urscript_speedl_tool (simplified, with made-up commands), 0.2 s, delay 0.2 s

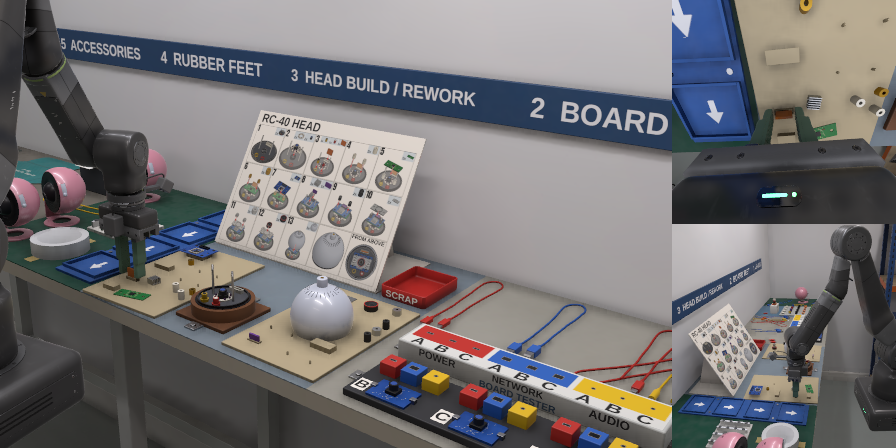R -373 568 1378, 0 100 0, 81 0 -58, 31. Base. Camera 596, 0 33 95, 100 -1 0

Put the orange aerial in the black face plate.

speedl(in_tool([0.000, 0.000, 0.000, 0.00, 0.00, 0.00]), a=5)
rq_move(216)
set_base([0.000, 0.000, 0.00])
